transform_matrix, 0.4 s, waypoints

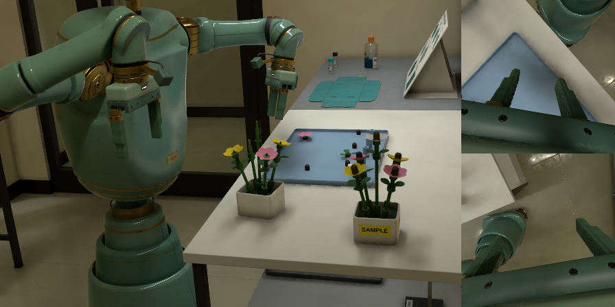R 361 -441 1083, 0 0 -100, 0 -100 0, 110. L 385 186 959, -12 -25 -96, -67 74 -10, 55. Base. Camera 1047 -1427 1457, -42 84 -33, 90 42 -8
right matrix: 1.000 0.001 0.000 0.361 0.001 -1.000 0.000 -0.441 0.000 0.000 -1.000 1.083; gripper: 0.110
left matrix: -0.736 -0.666 -0.121 0.385 -0.628 0.739 -0.245 0.186 0.253 -0.104 -0.962 0.959; gripper: 0.055
base: 0.000 0.000 0.000

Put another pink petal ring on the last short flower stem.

right matrix: 1.000 0.001 0.000 0.361 0.001 -1.000 -0.001 -0.441 0.000 0.001 -1.000 1.083
left matrix: -0.892 -0.361 -0.273 0.383 -0.334 0.932 -0.144 0.329 0.306 -0.037 -0.951 0.910
